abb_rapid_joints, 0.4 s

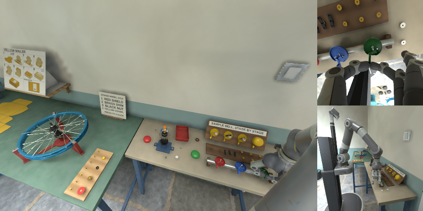R joints 32 14 -7 121 -11 52 55, 400 -271 73, 0 1 -100, -33 -94 -1, 0, tips 0 -14 158, 30 95 177, 0 9 160, -30 94 176. Torso joints 653. Base. Camera 24 176 734, 76 17 -62, 22 -98 0
MoveAbsJ [32.3,14.5,-7.0,121.4,-11.0,52.1,54.6], vmax, fine, tool0;
g_MoveTo 0.0;
Set_thumb [0.0,-13.8,158.1];
Set_index [30.3,95.0,176.5];
Set_middle [0.0,9.1,160.2];
Set_ring [-30.3,94.3,176.3];
Set_torso [653.0];
Set_base [0.0,0.0,0.0];

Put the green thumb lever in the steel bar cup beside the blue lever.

MoveAbsJ [32.8,15.4,-6.8,121.2,-10.0,51.9,53.7], vmax, fine, tool0;
Set_thumb [0.0,-8.8,155.0];
Set_index [30.3,94.9,176.6];
Set_middle [0.0,1.6,155.2];
Set_ring [-30.3,94.0,176.4];
